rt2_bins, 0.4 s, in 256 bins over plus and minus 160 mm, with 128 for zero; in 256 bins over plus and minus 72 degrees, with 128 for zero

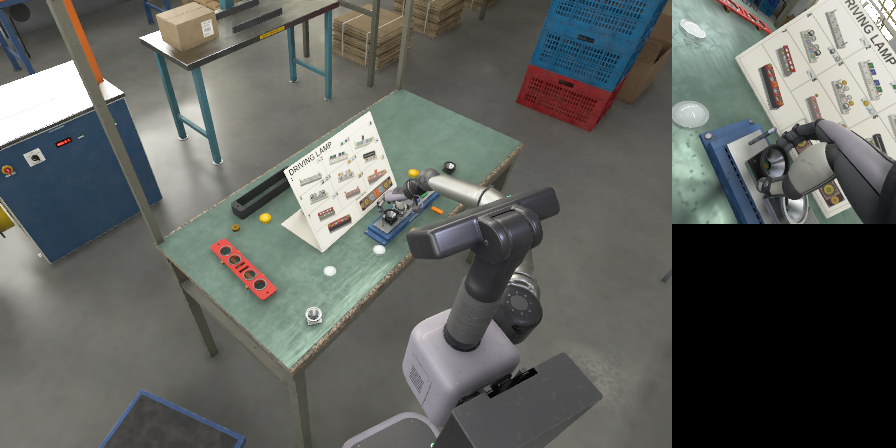R 629 -224 869, 0 1 -100, 76 65 1, 45, tips 12 9 105, 20 66 105, 6 67 105, -8 36 46. Base. Camera -205 386 1915, 61 -30 -74, -43 -90 1

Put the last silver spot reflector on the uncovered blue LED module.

0 128 128 128 128 128 128 78 128 127 128 128 132 128 128 132 128 128 126 134 128 128 128
